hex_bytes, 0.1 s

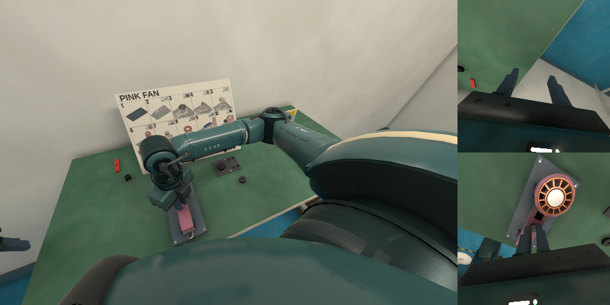R -142 434 220, 0 100 0, 43 0 90, 11. L -482 390 75, -24 94 23, -74 -2 -67, 60. Base. Camera 502, 0 71 71, 100 0 0

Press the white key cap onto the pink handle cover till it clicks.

80080080D800800800FF180080080080080080074A800800800
